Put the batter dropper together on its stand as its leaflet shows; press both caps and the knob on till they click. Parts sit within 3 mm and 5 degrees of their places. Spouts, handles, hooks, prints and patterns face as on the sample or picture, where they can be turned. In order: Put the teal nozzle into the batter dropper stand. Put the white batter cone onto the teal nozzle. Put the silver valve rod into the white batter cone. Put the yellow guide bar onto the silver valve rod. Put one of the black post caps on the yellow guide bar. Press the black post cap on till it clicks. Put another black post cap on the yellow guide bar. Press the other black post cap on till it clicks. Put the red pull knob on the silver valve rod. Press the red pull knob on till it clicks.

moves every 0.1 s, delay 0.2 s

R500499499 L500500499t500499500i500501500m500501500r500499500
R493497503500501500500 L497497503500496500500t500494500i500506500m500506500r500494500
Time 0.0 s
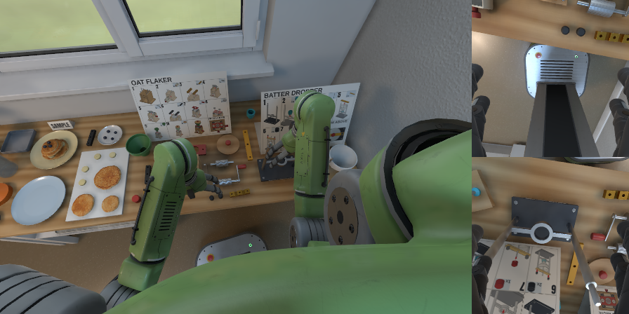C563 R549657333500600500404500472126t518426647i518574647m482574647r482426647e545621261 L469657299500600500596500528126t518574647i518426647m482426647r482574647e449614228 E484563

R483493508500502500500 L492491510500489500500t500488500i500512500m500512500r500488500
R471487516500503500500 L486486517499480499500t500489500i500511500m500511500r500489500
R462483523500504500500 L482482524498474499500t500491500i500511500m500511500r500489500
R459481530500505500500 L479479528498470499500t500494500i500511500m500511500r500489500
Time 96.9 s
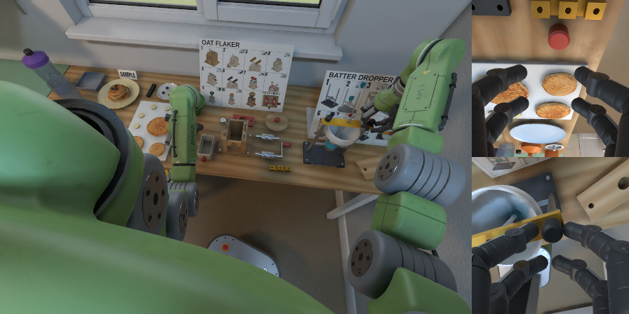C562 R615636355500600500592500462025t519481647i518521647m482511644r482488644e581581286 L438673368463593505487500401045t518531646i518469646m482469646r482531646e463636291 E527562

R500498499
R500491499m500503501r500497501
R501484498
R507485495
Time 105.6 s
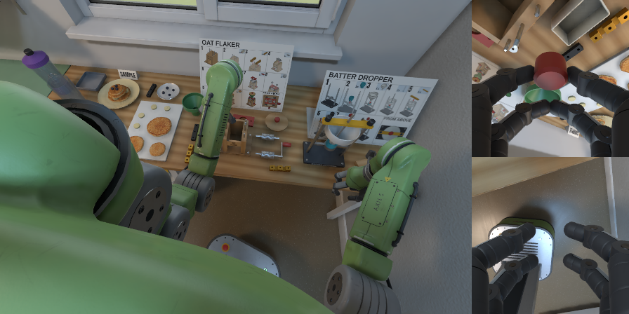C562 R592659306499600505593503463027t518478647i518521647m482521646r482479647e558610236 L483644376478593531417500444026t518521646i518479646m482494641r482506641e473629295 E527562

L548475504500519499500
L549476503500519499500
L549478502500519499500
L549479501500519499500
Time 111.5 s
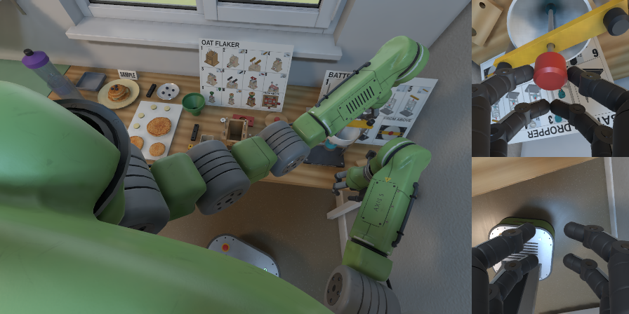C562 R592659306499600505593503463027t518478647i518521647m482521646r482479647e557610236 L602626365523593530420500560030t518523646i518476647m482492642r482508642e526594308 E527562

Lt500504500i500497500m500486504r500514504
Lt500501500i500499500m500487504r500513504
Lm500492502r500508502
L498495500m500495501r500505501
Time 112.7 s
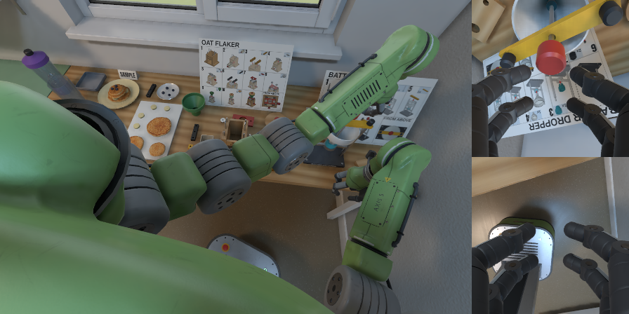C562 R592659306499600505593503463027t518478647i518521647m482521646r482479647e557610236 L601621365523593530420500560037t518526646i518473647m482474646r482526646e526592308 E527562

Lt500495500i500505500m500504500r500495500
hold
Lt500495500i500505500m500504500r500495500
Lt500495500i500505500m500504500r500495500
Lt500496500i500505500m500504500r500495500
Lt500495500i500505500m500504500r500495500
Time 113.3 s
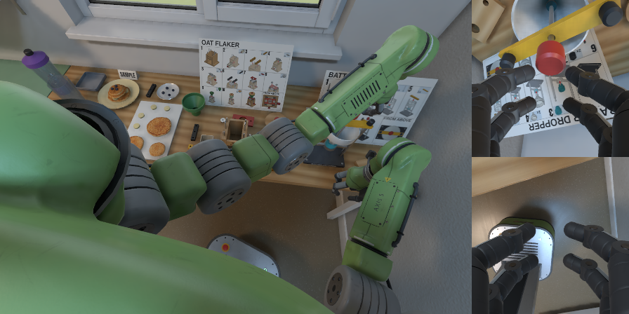C562 R592659306499600505593503463027t518478647i518521647m482521646r482479647e557610236 L601621365523593530420500560026t518521646i518478647m482478646r482521646e526592308 E527562

Lt500496500i500505500m500504500r500495500
Lt500496500i500505500m500504500r500495500
Lt500496500i500505500m500504500r500495500
Lt500496500i500505500m500504500r500495500
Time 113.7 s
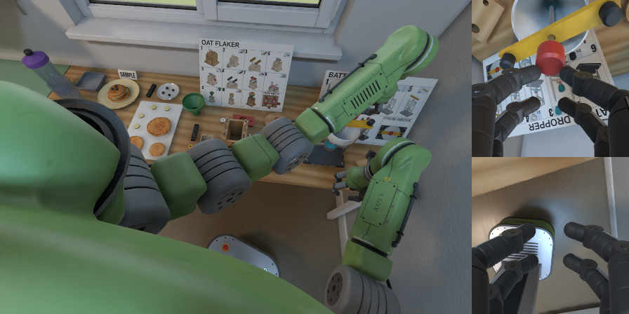C562 R592659306499600505593503463027t518478647i518521647m482521646r482479647e557610236 L601621365523593530420500560014t518515646i518484647m482483646r482515647e526592308 E527562

Lt500496500i500505500m500504500r500495500
Lt500501500i500500499m500504500r500495500
Lt500502500i500499500m500504500r500495500
Lm500504500r500496500
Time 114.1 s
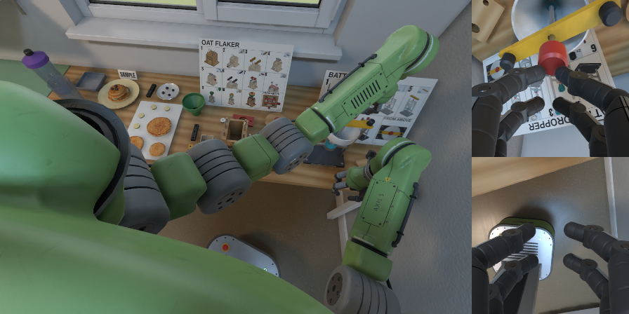C562 R592659306499600505593503463027t518478647i518521647m482521646r482479647e557610236 L601620365523593530420500560005t518510646i518489647m482488646r482509647e526592308 E527562

Li500499500m500504500r500497500
Lm500505500
Li500501500m500503500
Lt500494498i500510497m500508496r500490496
Lt500488495i500518492m500516491r500481490
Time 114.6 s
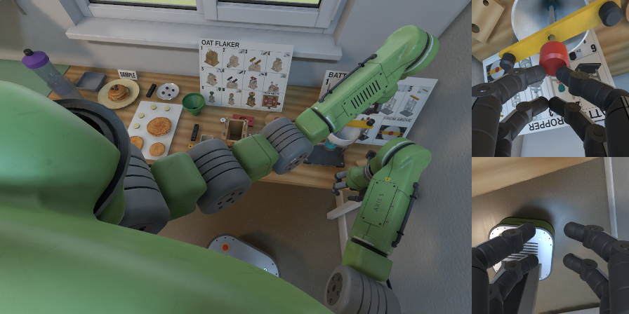C562 R592659306499600505593503463027t518478647i518521647m482521646r482479647e557610236 L601620365523593530420500560009t518512646i518487647m482492647r482506647e526592308 E527562

Lt500486494i500520490m500520489r500478488
L498502500t500491496i500513494m500518491r500481490
L499508500t500491496i500514493m500519490r500480489
L499512500t500500502i500500503m500503501r500501500
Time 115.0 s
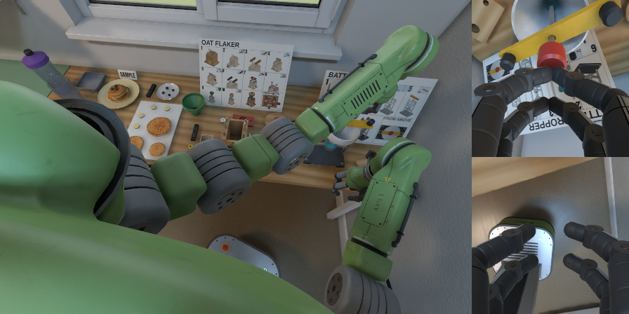C562 R592659306499600505593503463027t518478647i518521647m482521646r482479647e557610236 L601621365523593530420500560000t518506644i518495644m482493646r482504646e526592308 E527562

L498518499
L498522500t500499502m500503500
L499526501t500498501i500501502r500498499
L499528501t500497499i500505498m500510495r500490495
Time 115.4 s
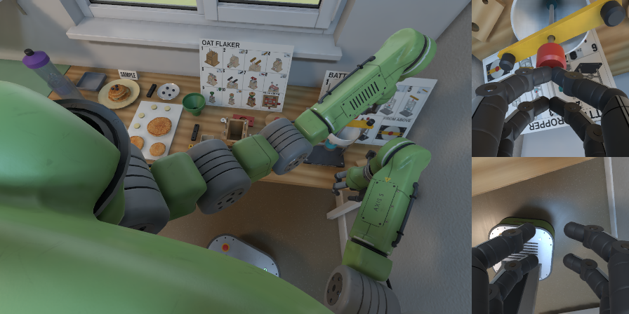C562 R592658307499600505593503463027t518478647i518521647m482521646r482479647e558610237 L602621366524592531420501560000t518506645i518495645m482493648r482507647e527592309 E527562

Lt501492496i500513494m500519491r500481491
L499524501t501487493i500520489m500525486r500475486
L498517500
L498511499
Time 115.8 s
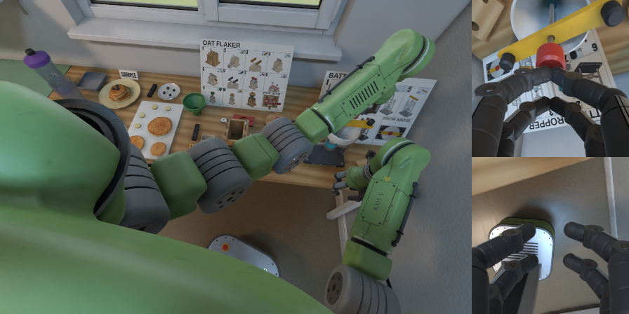C562 R593658307499600505593503463027t518478647i518521647m482521646r482479647e559610238 L603622367524592531420501560000t518505644i518495644m482495647r482506647e528592310 E527562

L498504499i500520491
L498502499
L498501498
L498502498i500520490
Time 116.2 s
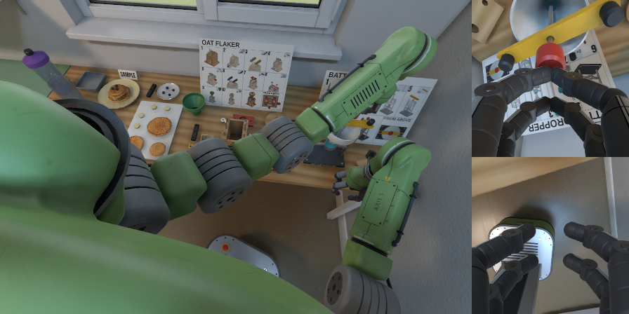C562 R592659306499600505593503463027t518478647i518521647m482521646r482479647e557610236 L602621366523593530420500560000t518505644i518495644m482495647r482505647e527591309 E527562

Lt500487494
hold
L498502499t500491495i500515492m500519489r500481489
L499501500t500507500i500496499m500499497r500501497
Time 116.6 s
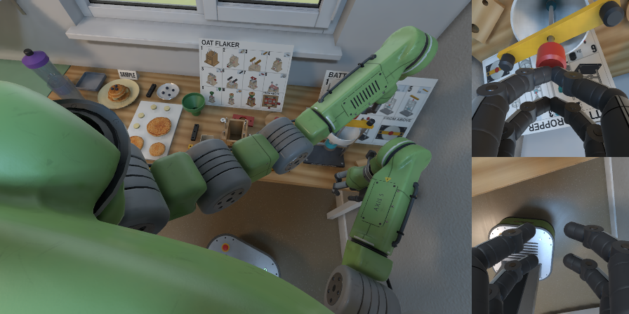C562 R592659306499600505593503463027t518478647i518521647m482521646r482479647e557610236 L602621365523593530420500560000t518506645i518496645m482495647r482505647e526592308 E527562

L499498500t500521502i500475502m500475500r500524500
L499493500t500526502i500467502m500467500r500532500
L498488499t500527501i500471502m500472501r500528501
L498485499t500514500i500485500
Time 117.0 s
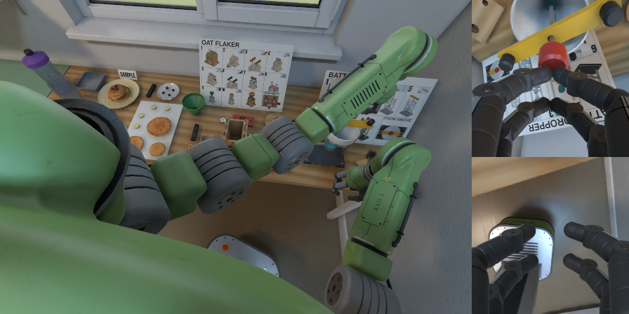C562 R592659306499600505593503463027t518478647i518521647m482521646r482479647e557610236 L602621365523593530420500560020t518519646i518483646m482483646r482517646e526591308 E527562

L497483498
L494479499r500502500
L491477498
L487477498
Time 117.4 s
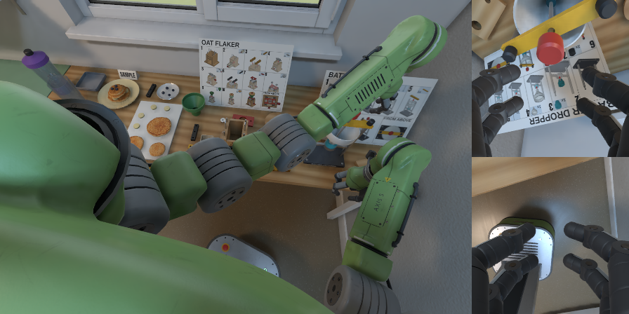C562 R592659306499600505593503463027t518478647i518521647m482521646r482479647e557610236 L601615365523593530420500560060t518538647i518462647m482463646r482537646e527589309 E527562

L483478497
L481479496
L479480496
L478482496
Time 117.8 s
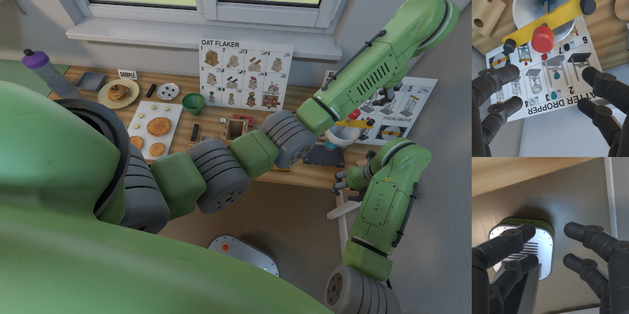C562 R592659306499600505593503463027t518478647i518521647m482521646r482479647e557610236 L596604364523592530420500560060t518538647i518462647m482462646r482538646e525587309 E527562

L479484496
L480485496
L482487497
L484490497
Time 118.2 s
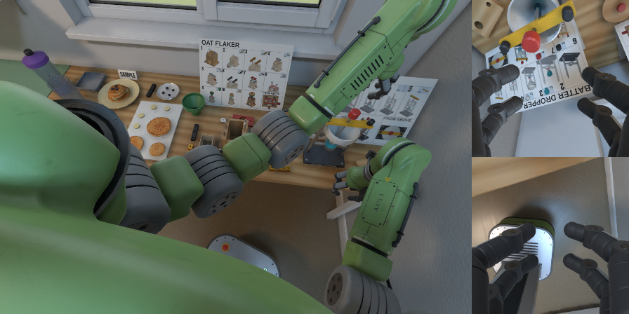C562 R592659306499600505593503463027t518478647i518521647m482521646r482479647e557610236 L588598363524592530420501560060t518538647i518462647m482462646r482538646e523587309 E527562

L487493498
L491494498
L494496499
L497498499
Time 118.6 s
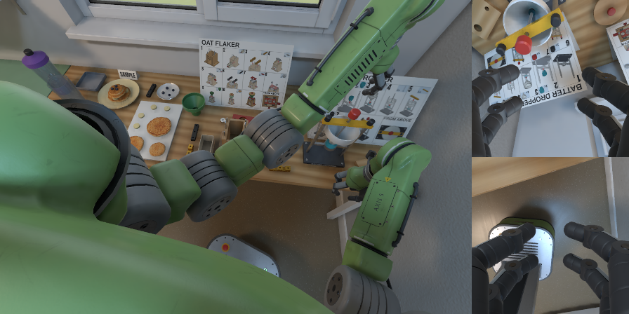C562 R592659306499600505593503463027t518478647i518521647m482521646r482479647e557610236 L582593362523592530420500560060t518538647i518462647m482462646r482538646e520586309 E527562

hold
hold
hold
hold
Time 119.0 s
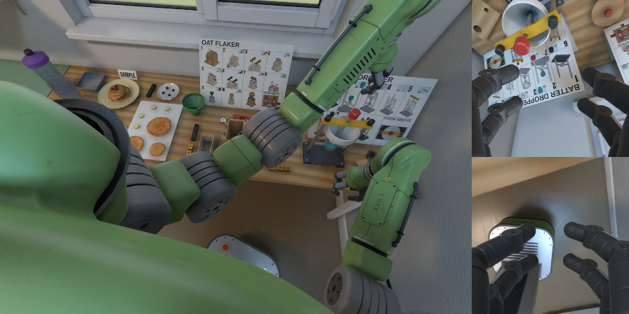C562 R592659306499600505593503463027t518478647i518521647m482521646r482479647e557610236 L581592362523593530420500560060t518538647i518462647m482462646r482538646e519585309 E527562

hold
hold
hold
hold
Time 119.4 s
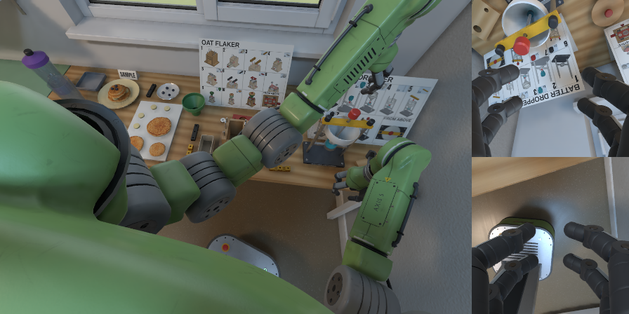C562 R592659306499600505593503463027t518478647i518521647m482521646r482479647e557610236 L581592362523593530420500560060t518538647i518462647m482462646r482538646e519585309 E527562

hold
hold
hold
